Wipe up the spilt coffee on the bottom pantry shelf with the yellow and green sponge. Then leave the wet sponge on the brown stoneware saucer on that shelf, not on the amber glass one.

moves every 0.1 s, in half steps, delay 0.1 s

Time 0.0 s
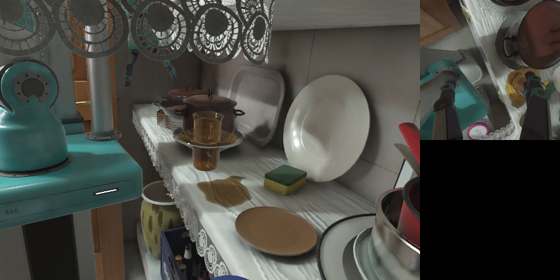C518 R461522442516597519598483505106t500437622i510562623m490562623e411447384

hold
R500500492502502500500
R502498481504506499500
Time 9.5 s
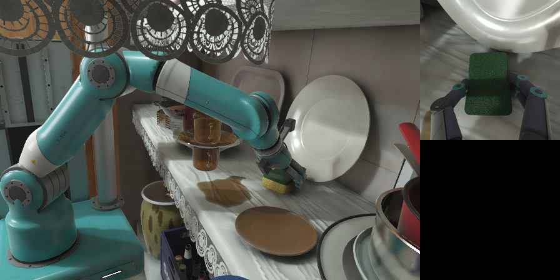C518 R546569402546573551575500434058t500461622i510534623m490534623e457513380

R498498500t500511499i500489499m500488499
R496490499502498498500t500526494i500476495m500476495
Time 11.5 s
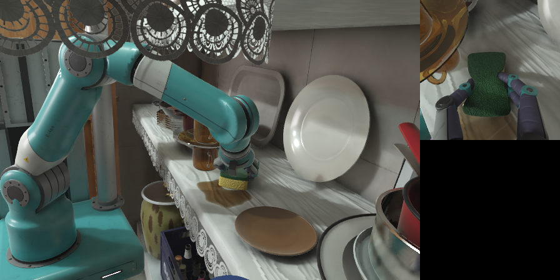C518 R520570404515573567597500478036t500471623i510520624m490522624e449508378

R491504490498496500500
R481506480498492500500
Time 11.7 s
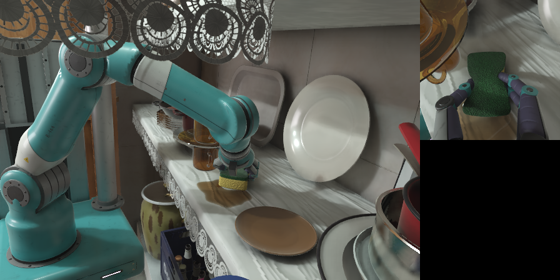C518 R519570404515573567598500478036t500470623i510520624m490522624e449508378

R474504475498490500500
R471504474500490500500i500495499m500494498
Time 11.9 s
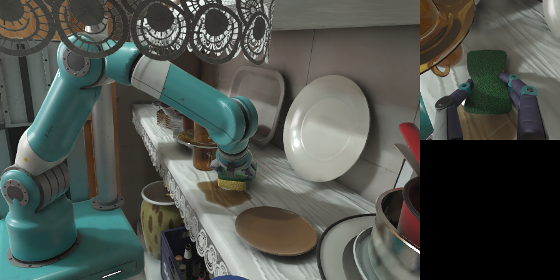C518 R517570402513573567598500481037t500470623i510521624m490523625e449508377

R472502469500490500500
R474502467498490500500
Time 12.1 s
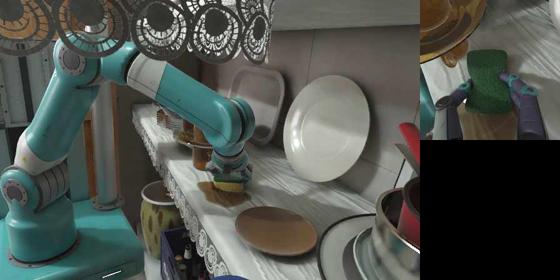C518 R514570400511573568599499485038t500470622i510522624m490523625e448507376

R471502474498492500500
R467502483500494502500
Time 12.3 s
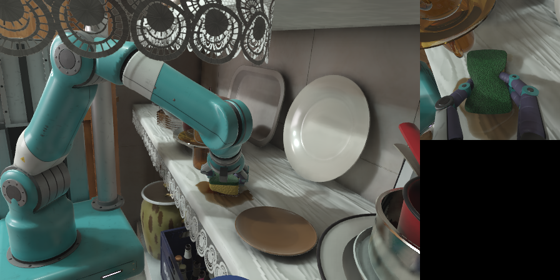C518 R512570397509573567599499488038t500470622i510522624m490523624e447507375

R462502488500494502500
R459502491498492500500
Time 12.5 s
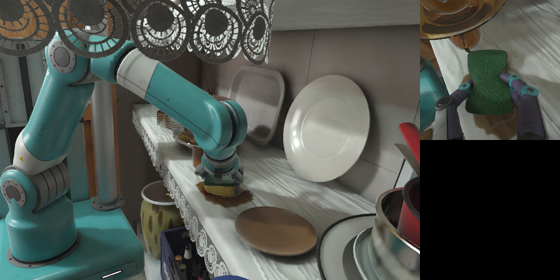C518 R508570395507573568599500490038t500470622i510522624m490524624e445506374

R459502491498494500500
R462502488498496502500
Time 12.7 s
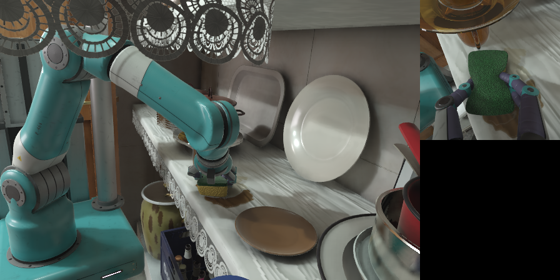C518 R504570394506573568600499492038t500471622i510522624m490524624e443505375

R471502480500496502500
R482502473
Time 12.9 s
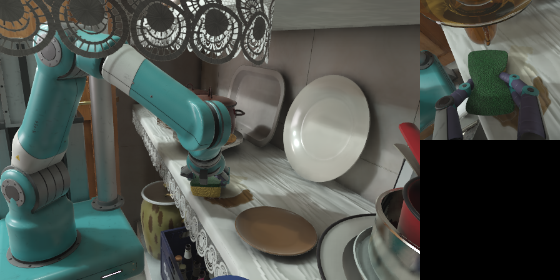C518 R501570393505573568600500494038t500470622i510522624m490524624e441504375

R501502467
R519502465498502500500
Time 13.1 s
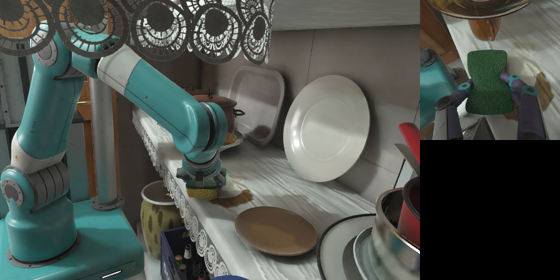C518 R499570390504573568600500494038t500470622i510522624m490524624e440504374

R535502465498506500500
R546502467498508500500m500494499
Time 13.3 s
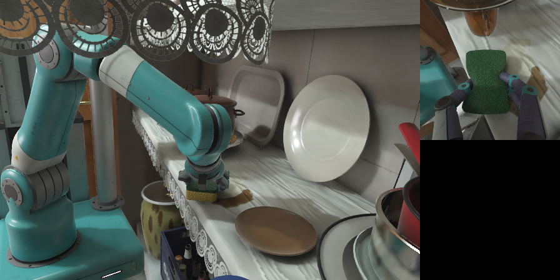C518 R502570387505573568600500494038t500469622i510522624m490522624e442505372

R557502473500510500500
R563502481500512500500
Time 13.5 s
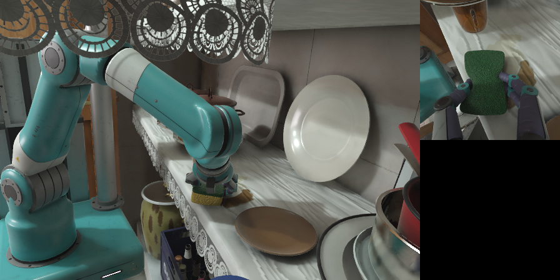C518 R507570384506573568600500491038t500468622i510521624m490521624e445507371

R566502493500510500500
R564502504500510498500
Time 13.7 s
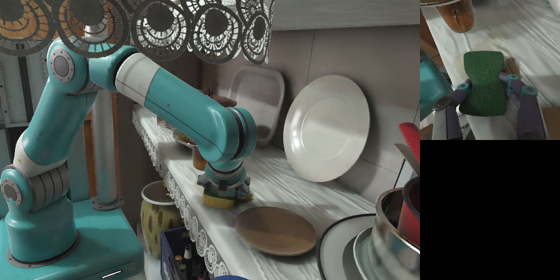C518 R513570383508573567599501487038t500468622i510520624m490520624e449509369

R557502518500510498500
R546502529500510498500
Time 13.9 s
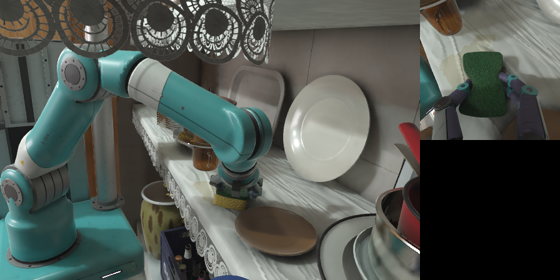C518 R519570383511573567599501484038t500468622i510520624m490520624e453512368

R528502535500510498500
R511502539500508498500
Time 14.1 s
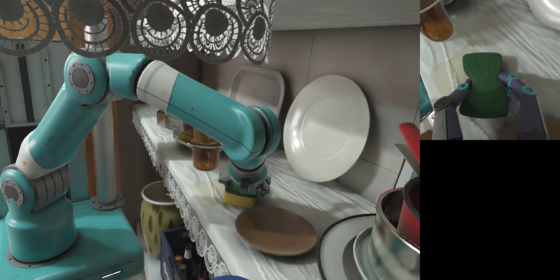C518 R523570386513573567598500481038t500468622i510520624m490520624e455513369

R486502538
R465504537500504500500
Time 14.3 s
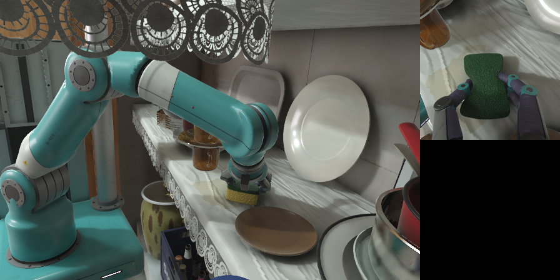C518 R523570390514574566598500479037t500468622i510520624m490521624e455513371

R449502526t500507500
R442502513
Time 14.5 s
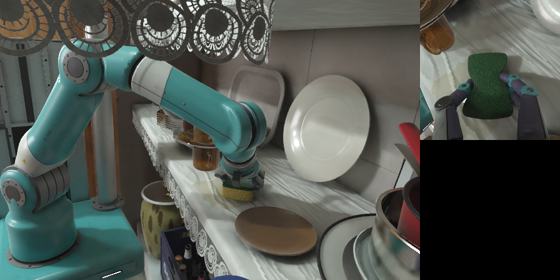C518 R519570393515574566597500478037t500470622i510521624m490523624e451510373

R440502497500502500500
R444502486
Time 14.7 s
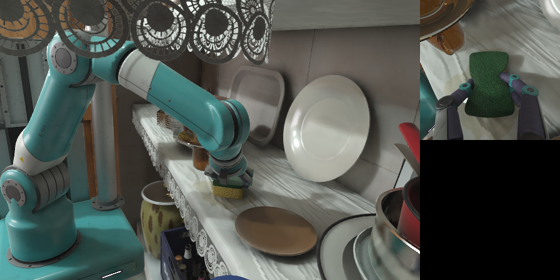C518 R513570394516573566597499477037t500471623i510522624m490524624e446507374

R455502475500500502500
R472504467
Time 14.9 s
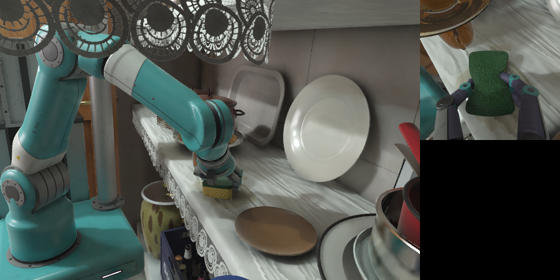C518 R508570392517573566597499477038t500471623i510522624m490524625e441504375

R491504459
R504502456
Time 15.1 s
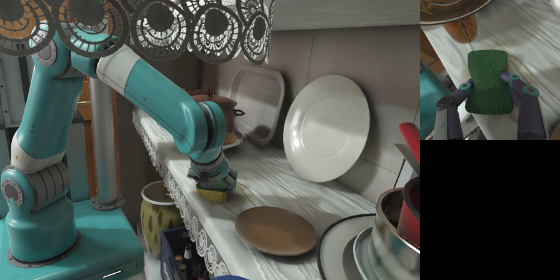C518 R506570389516573566597499477038t500471623i510522624m490524625e440504374

R521502456
R534502459
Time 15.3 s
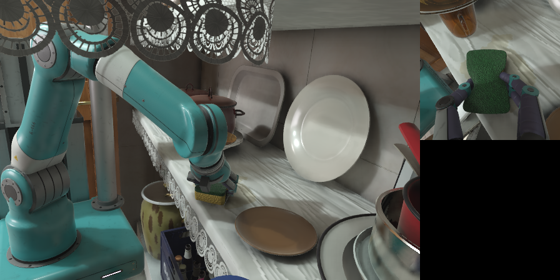C518 R507570385516573567597500477038t500469623i510522624m490523624e441505372

R546502469498498500500
R549500481
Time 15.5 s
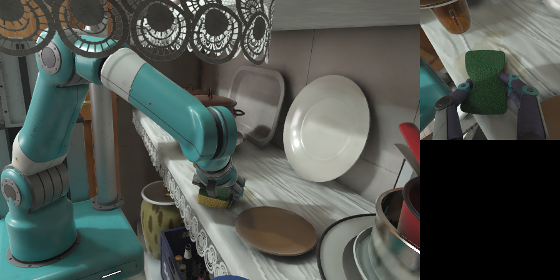C518 R510570381515573566597500477038t500468623i510521624m490521624e444507370

R537490490502504498500
R519476492503512497500
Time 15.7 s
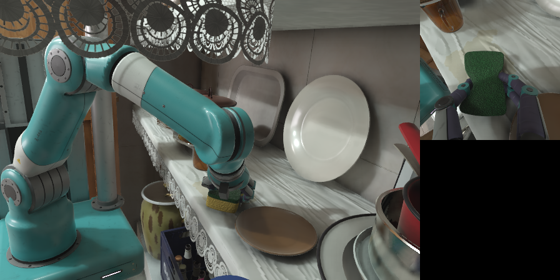C518 R515570380515573566598500478038t500468623i510520624m490520624e448509368

R509466486505522497500
R511464477507528496500
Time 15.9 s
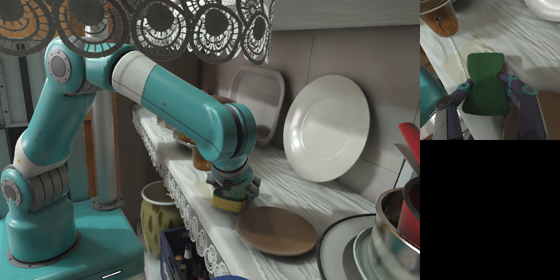C518 R516567379519572567596500473038t500468623i510520624m490521624e448509368

R519474465505526497500
R523484458502520500500
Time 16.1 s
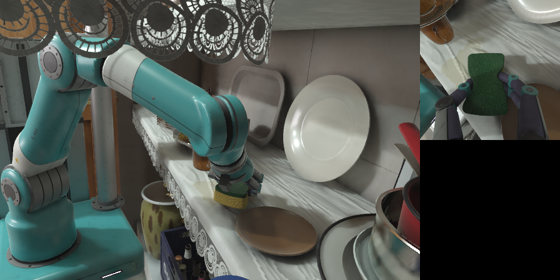C518 R518563376527570566593500463038t500469623i510520624m490522624e446508367

R518494469500512500500
R507498486
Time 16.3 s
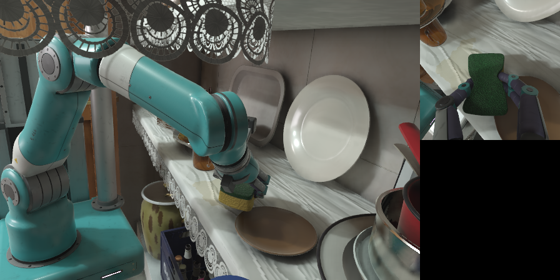C518 R521562371531570565590500457038t500469623i510520624m490522624e446509366

hold
hold
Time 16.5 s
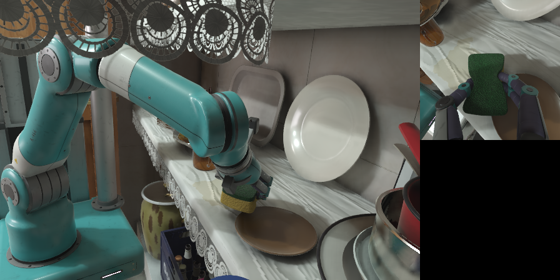C518 R521562371532570564590500456038t500469623i510520624m490522624e446509365

R502500498500504500500
R504500491500510500500
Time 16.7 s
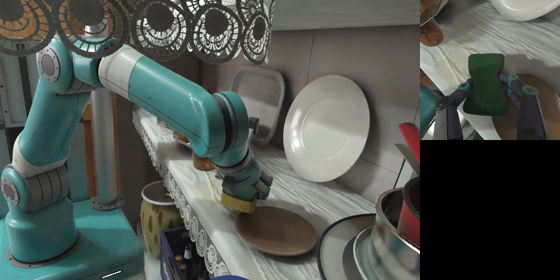C518 R521562371532570564590500456038t500469623i510520624m490522624e446509365

R509500484500516500500
R513500476500522500500
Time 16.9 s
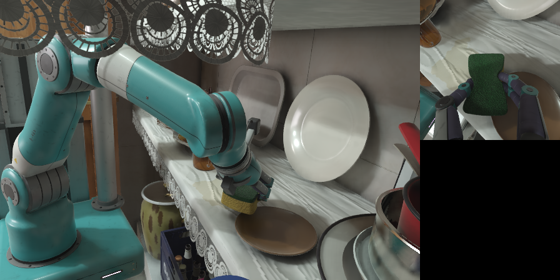C518 R522562369534570563588500452038t500469623i510520624m490522624e446509365

R516500470500528502500
R517500467500532502500
